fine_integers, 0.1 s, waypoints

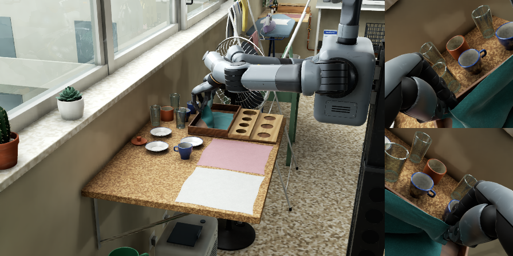R 600 -344 101, -1 7 -100, 100 6 0, 0, tips 13 46 123, 24 49 125, 6 55 125, -13 48 121. L 597 -183 103, 0 -7 -100, -100 5 0, 0, tips 7 -48 120, 23 -38 120, 6 -57 128, -13 -47 121. Base. Camera 91 1618 794, 27 -88 -39, -96 -29 0
59993,-34416,10111,-21146,-22449,-721,0,1258,4557,12302,2367,4937,12459,560,5501,12528,-1262,4765,12108,59694,-18350,10304,21273,-22456,744,0,673,-4772,12045,2274,-3810,11993,560,-5722,12781,-1258,-4736,12132,0,0,0

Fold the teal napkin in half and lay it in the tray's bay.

58921,-34376,9400,-21256,-22323,-719,0,2183,7823,10580,2191,3018,11531,560,4127,11895,-1309,4784,12097,58704,-18278,9705,21155,-22437,930,0,2170,-7545,10578,2169,-2866,11464,560,-3926,11932,-1220,-4814,12134,0,0,4
